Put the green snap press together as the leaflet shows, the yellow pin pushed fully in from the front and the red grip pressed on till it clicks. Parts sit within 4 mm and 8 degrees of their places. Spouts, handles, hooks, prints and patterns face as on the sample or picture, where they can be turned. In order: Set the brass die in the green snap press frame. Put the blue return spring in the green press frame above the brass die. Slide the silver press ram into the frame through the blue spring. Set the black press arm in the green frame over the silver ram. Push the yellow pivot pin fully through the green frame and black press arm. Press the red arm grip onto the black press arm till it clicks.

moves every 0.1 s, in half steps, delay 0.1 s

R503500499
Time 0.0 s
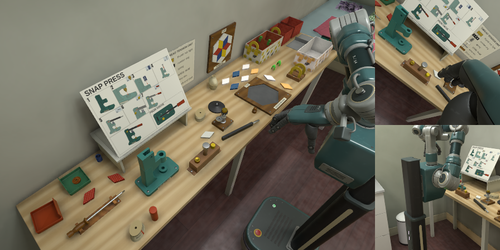C550 R579636349500600500423500564096t515488623i521606624m504606625r487607622l472604602e624586412

Re489508504
Re474518508
Re464526508
hold
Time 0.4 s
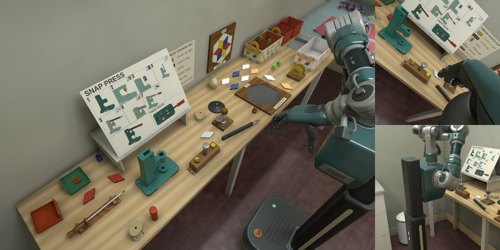C550 R579636349500600500423500564096t515488623i521606624m504606625r487607622l472604602e622588413

hold
hold
hold
B504504508
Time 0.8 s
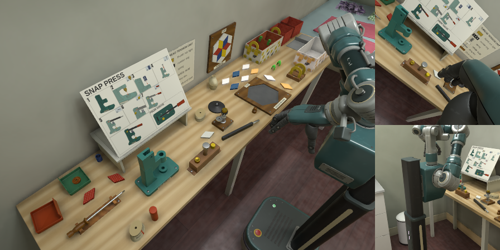C550 R579636349500600500423500564096t515488623i521606624m504606625r487607622l472604602e619590414

B511511524
B520519542
B526526555
B529529560
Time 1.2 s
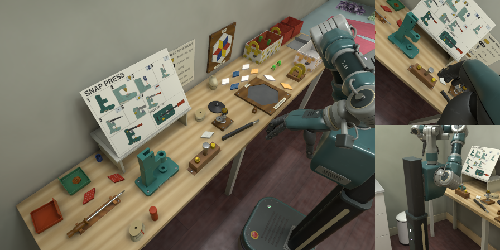C550 R573636342499600500418500557096t515488623i521606624m504606625r487607622l472604602e610590411

B527527556
B521521545
B513513528
hold
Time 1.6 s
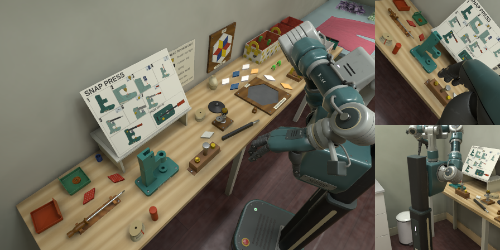C550 R560636328500600500410500544096t515488623i521606624m504606625r487607622l472604602e586590401

hold
hold
hold
hold
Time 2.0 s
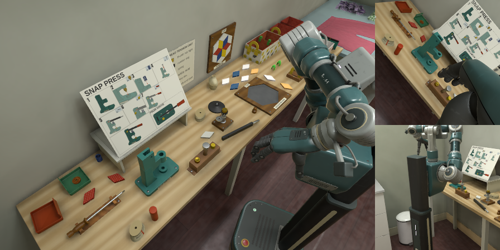C550 R562636328499600500410500543096t515488623i521606624m504606625r487607622l472604602e585590400

hold
hold
hold
hold
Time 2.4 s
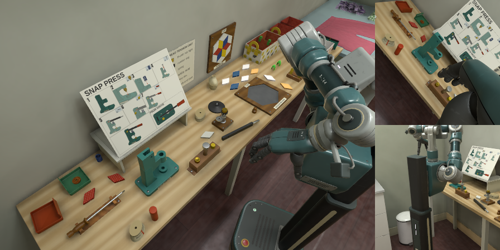C550 R561636327500600500410500543096t515488623i521606624m504606625r487607622l472604602e584590400

Rm500497500
Ri498500500m500480498r500487501l500497502
Ri496500500m500453483r500460494l502476507
Ri495500500m502445459r502440468l506444494
Rm503463455r503451451l507440465
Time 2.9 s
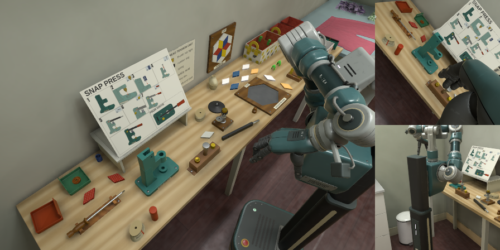C550 R561636327500600500410500543090t515488623i519605624m504580621r487588622l472596606e584590400

Ri498500500m502487469r503478455l504465454
Rl501493468
Rl500501487
Rt500501500i500499500r500500497l501501495
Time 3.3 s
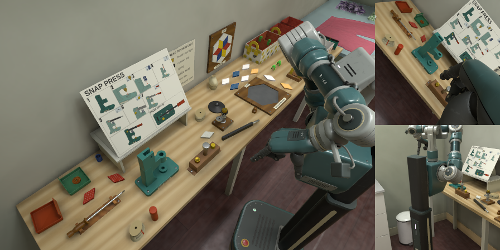C550 R561636327500600500410500543072t515488623i515605624m506544575r490540568l478539563e584590400

R496510509498494499500t500506502i500493502e501498518
R486522522494486499500t500511501i500488501e503498543
R472536538490478498500t500515501i500485501e505498571
R464548550488472497500i500489500e512498589
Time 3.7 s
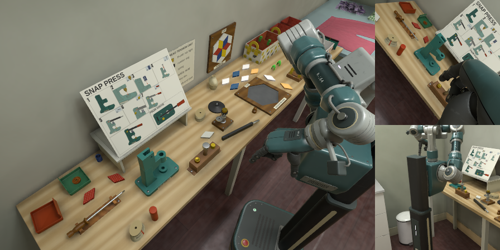C550 R560638329500600498408501539062t515494625i515598626m506544575r490540566l479539560e585590404

R459554556486468496500t500510500i500489500e510506599
R458556558485466495500t500511500i500489500e490532605
R457558557485466495500t500511500i500489500e471558608
R455560556486466496500t500510500i500495500e470574605
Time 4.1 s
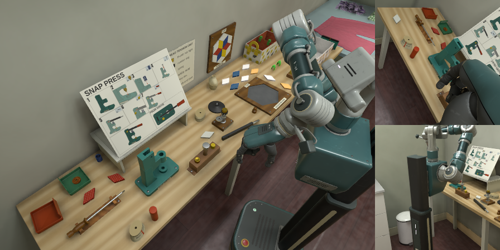C550 R551650341506599488402507516039t515509625i515581626m506544575r490540566l479539560e585593425

R457560557486466496500t500509500i500495500
R459560556486466496500t500501499i500494499m500500499
R457560555486468496500t500499500i500499500
R456560555486468496500t500500499i500499500
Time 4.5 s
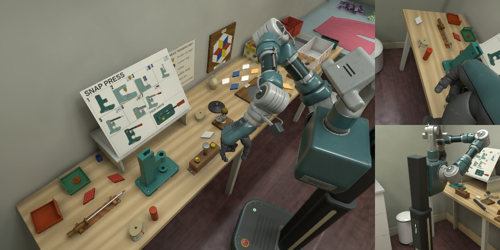C550 R542662353513597480401511489024t515520625i515573625m506544574r490540566l479539560e579611447

R456560555485466495500t501512498i501490498m500500499r500501499l500500498
R457560555485466495500t500503500i500499500m500500501r500501500l500500499
R457562555486466496500t500506500i500494499m500499500
R458562554486466496500t499497501i499505501m500500501r500500501l500500501e505592533
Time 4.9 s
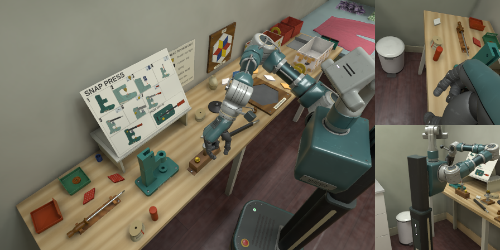C550 R532675365523594473408512463016t516525623i516567624m506544574r490541565l479539559e579633462

R457560551486466496500e502586521
R458560554486464496500e498584510
R458560554486464496500t500498500
R459560552485466495500
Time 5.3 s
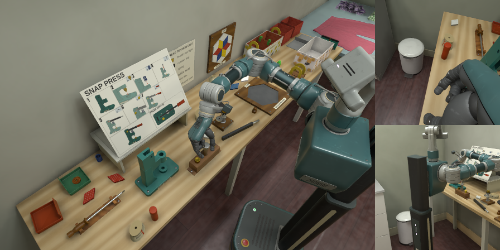C550 R522688377533590471421510440021t515522624i515572625m506544574r490540566l479539560e579653468

R459560552485466495500
R459560552486464496500
R463564547486464496500
R470570541486468496500
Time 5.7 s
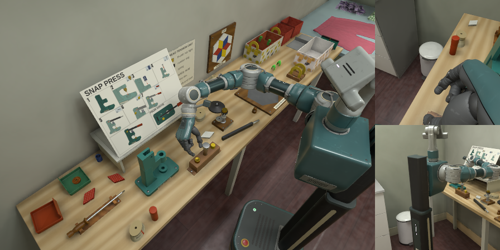C550 R513701390544585471439504421022t515521624i515572625m506544574r490540566l479539560e575668463

R488564526490478498500
R506550505496488500500
R512528497e501510498
R508510497
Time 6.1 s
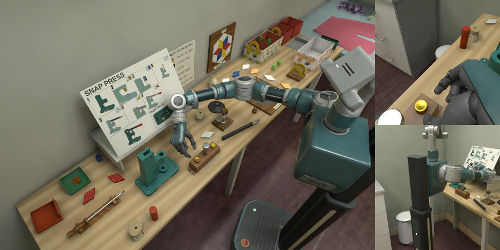C550 R509714396551581472454499411022t515521624i515572625m506544574r490540566l479539560e571677456

R501500498502500501500
hold
R500500496t500501500i500499500
R507504490t500504500i500496500m500500499r500500499
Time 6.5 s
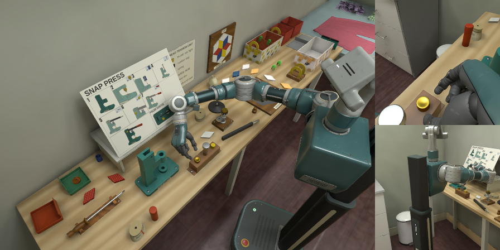C550 R510715396551582473454499411022t515521624i515572625m506544574r490540566l479539560e572677457

R513512482502500501500t500501500i500499500m500499500r499500500
R515518481
R516520485t500500501i500499500
R514520489t500504500i500495500
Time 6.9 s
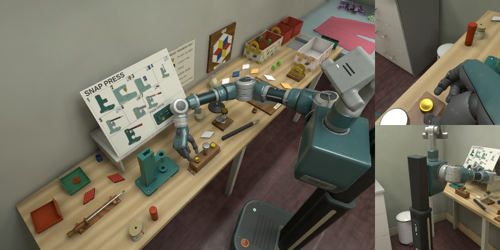C550 R512718393551582474454500411019t515523624i515570625m506543574r490540566l479539560e572678457

R513520491t500505500m500501500
R510514493t500506500i500495500
Rt500505500i500495500
Rt500505500i500495500
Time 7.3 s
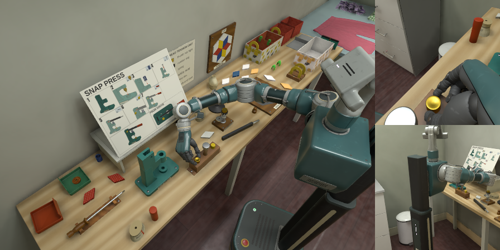C550 R515722391551582473454500411012t515528625i515566626m507544574r490540566l479539560e574681458

Rt500504499i500496499
Rt500510497i501491497m500500497r500500498l500500498
Rt501513496i502487496r500500497l501500497
Rt500509497i501492497m500500497
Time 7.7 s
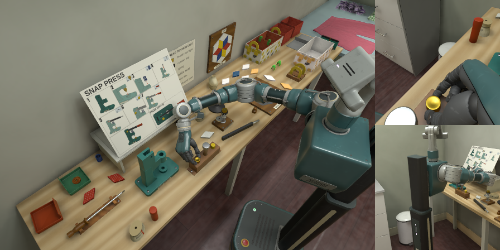C550 R515722391551582474454500411011t516529625i515564626m507544574r490540566l479539559e574681458

Rt500506498i501495498m500500497r500500497l501501497
Rm500500497r500500497
Rm500500497l500500498
Rm500500497r500501497l500500498
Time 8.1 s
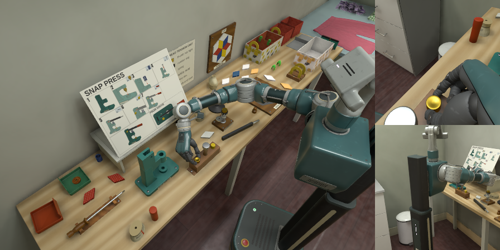C550 R515722391551582474454500411011t516529624i515564625m507544569r490540561l479540555e574681458

R502498496
Rm500500498l500501498
R502498496
hold
hold
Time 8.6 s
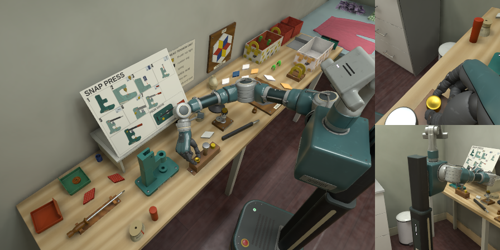C550 R515722391551582474454500411011t515529624i515564625m507544566r490541559l478541553e574681458

R501474498
R499454497500502500500
R496454498500512500500e504474515
R492470499500522500500
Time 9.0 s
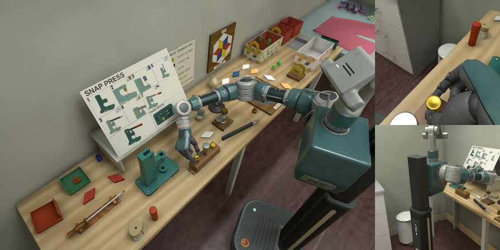C550 R514716391550582473453499412011t515529624i515564625m507544566r490541559l478541553e574677460

R486486502500530500500t500507498i501492498m500500499r500501499
R484498502500534500500t500509498i501491498m500500498r500501498
R484504502500536500500t500510498i501490498m500501498l500501499
R484504502500538500500t501511497i502488497r500501498
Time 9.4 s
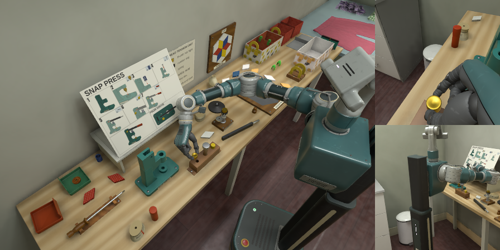C550 R511713392544582463436499423010t515529624i515564625m507544565r490542558l478541552e578677464

R484504502502538501500t500507498i501493498m500500499
R484504502502538501500t501505499i501494499r500501500
R484504502499538502500m500500501r500500501e520488520
R484504502499536502500l501499501
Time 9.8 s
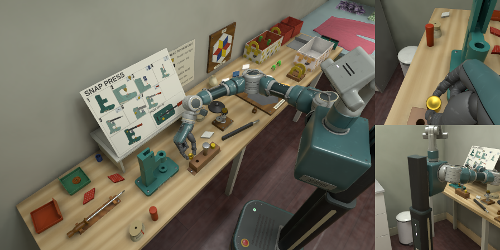C550 R507714392532582452417500444011t515529624i515564625m507545563r490543556l478542551e583676469

R484504502502536501500
R484504502502538501500
R484504502500538500500
R484502502500538500500
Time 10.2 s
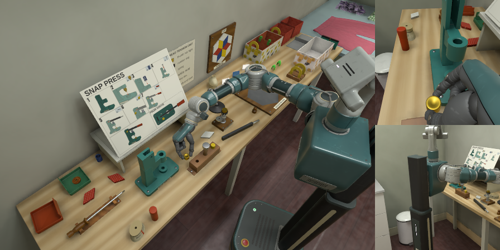C550 R503715392517582445405499469011t515528624i515564626m507545564r490543557l478541552e586672472

R485504500500538500500e498468504
R483502499500538500500
R483502499500538500500
R486504498500538500500
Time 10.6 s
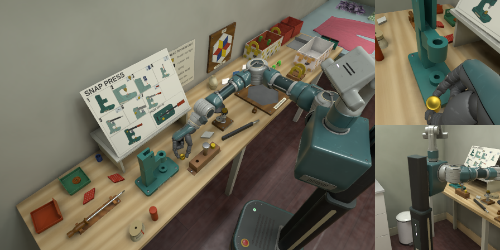C550 R499716393502581442400499496011t515528624i515564626m507545564r490543557l479541552e586666473

R486504498500538500500
R483502499500538500500
R483504499502538501500
R483504499502538501500
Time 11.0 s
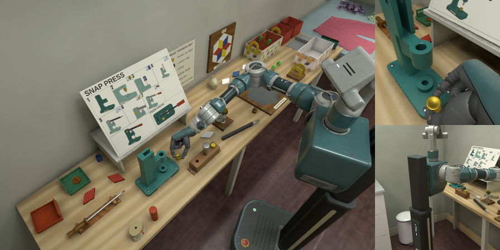C550 R495717393486581443403500524011t515528624i515564626m507545564r490543557l479541552e585670472

R486502498499538502500
R486502496499538502500e478518477
R485504495500538500500
R481504494500536500500t500507499i501493498m500499501
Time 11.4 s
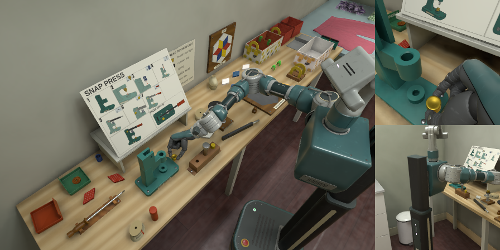C550 R491718393471581449413500550011t515528624i515564626m507545564r490543557l479541552e581676467

R470506480500532500500t500506499i501494498
R458508466500526500500r500500501
R459508460500516500500t501507498
R467506465e468500459
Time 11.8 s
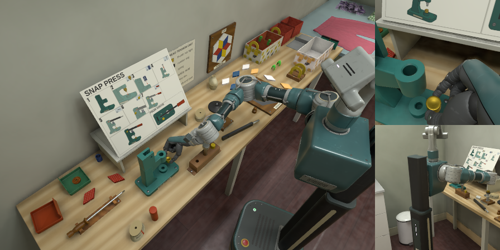C550 R483719390460581457428501569011t515528625i516564625m507544565r490543558l479541552e573680458

R482504481
R496500494t500506499
hold
hold
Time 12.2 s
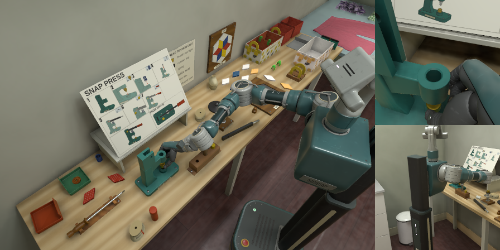C550 R479720385459581458429501571011t515529624i516564625m507544565r490543558l479541553e569680452

hold
R502502496
R502506496
R501510498498500499500
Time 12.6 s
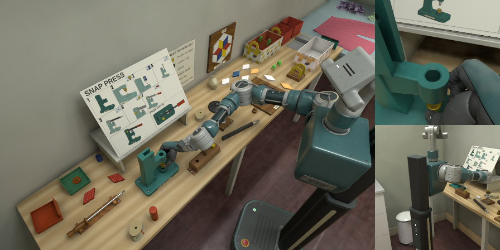C550 R479720385459581458429501571011t515529625i516564625m507544565r490543558l479541553e569680452

R501510498
R501510498
R501508498
R501508498
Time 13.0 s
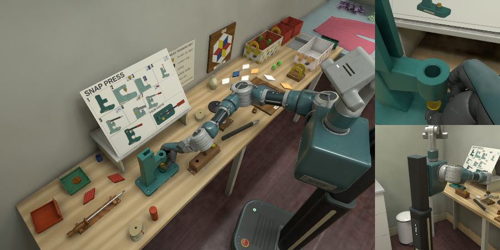C550 R479723385459580457429502571011t515529625i516564625m507544565r490543558l479541553e569681452

R502510496
R502510496
R501506498
R501504498
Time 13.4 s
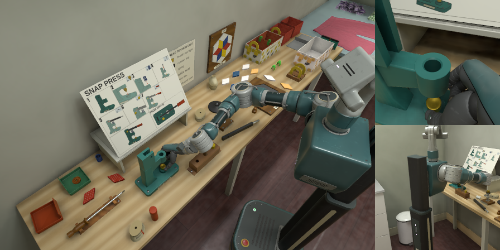C550 R479725385459581457429502571011t515529625i516564625m507544565r490543558l479541553e570683452

hold
hold
R503500497t501505499i500496499
Rt500502500i500499500
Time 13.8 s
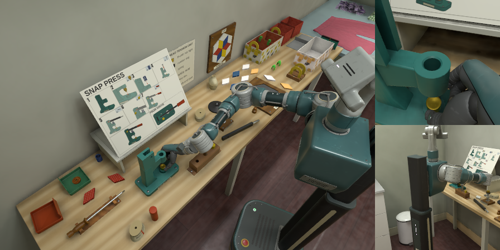C550 R479725385459580457429502571011t515529625i516564625m507544565r490543558l479541553e570683451

R503500499t500499500i500501500
hold
Rt500498500i500501500
R501498498t500497500i500502500
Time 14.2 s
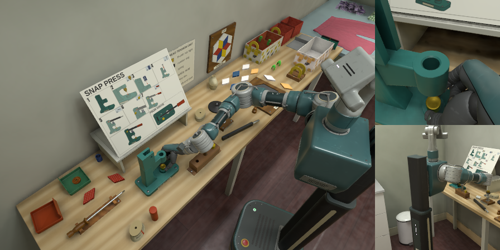C550 R479725385459580457429502571012t515528625i516566625m507544565r490543558l479541553e570683452

R503498499t500494500i500506500m500500501r500499501l500500501
R505496502i500507500m500499505r500500502l500499504
R515488511i500504500m499500506r500500502
R522482519m499500506r500500502l500500503
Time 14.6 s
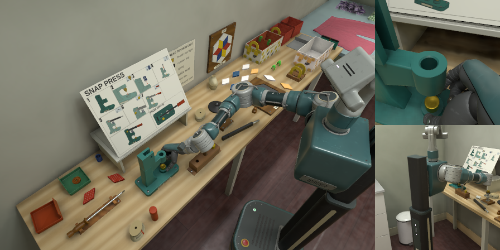C550 R480725386459581457429502571021t515522625i516572625m507543568r490542560l478540555e570683452

R530476527m500500504r500497504l500500502e520482533
R534470531501500498500m500500502e524474539
R539458535507498494500m500500502r500499503l500500502
R539448535514496489500r500500502
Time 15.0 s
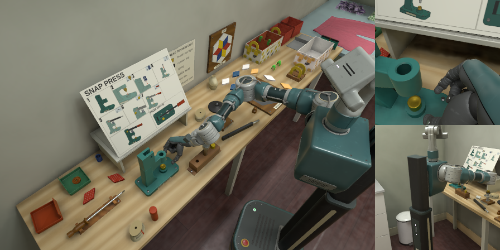C550 R487719393460581458429502571022t515521625i516572625m506543573r490539564l478540558e575679459

R532434532519494482500l501500501
R525428527523492478500r500500501l501499501e495426511
R516428518526492477500e483418494
R508430512529494476500e477426483
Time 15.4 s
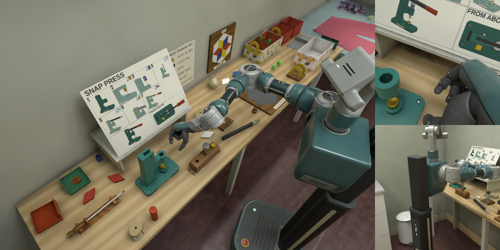C550 R494705401472591470426500568022t515521625i516572625m506543574r490540566l479539559e576667464

R503434508527494475500
R501438507526494477500
R501452507521496483500i499500500
R501466503514498489500
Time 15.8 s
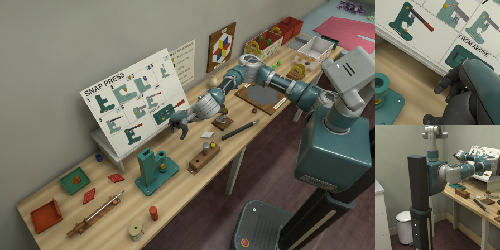C550 R495692404489599488423500564022t515521625i516572625m506543574r490540566l479539560e571653460

R500482500
hold
R501500498501500498500
hold
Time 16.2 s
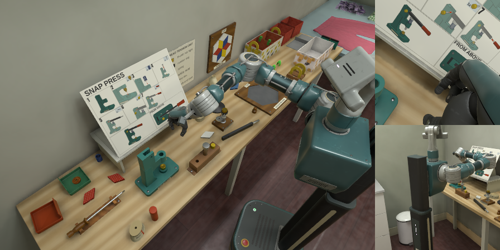C550 R495689405493599492423500564022t515521625i515573626m506543574r490540566l479539560e570649457

hold
hold
R501490498e502486501
R501474498e502472501
R501458498e500464500
